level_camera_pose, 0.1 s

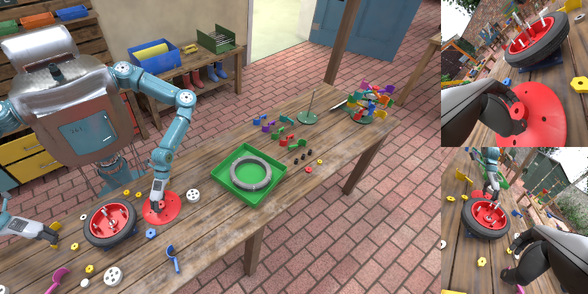R -638 793 344, 0 100 0, 99 0 -16, 42, tips 15 18 124, 24 75 125, 7 75 125. L -302 921 548, 0 100 1, 18 -1 98, 35, tips 15 -24 124, 24 -74 125, 6 -74 125. Base. Camera 946, -3 72 69, 100 4 0
R341698336500600500599500484042t500500500i500500500m500500500 L424730387500600501518499598035t500500500i500500500m500500500 B500500500

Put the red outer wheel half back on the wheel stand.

R340698336500600500599500484042m500499500 L425730387500600501518499598016t502473491i499514497m499514496
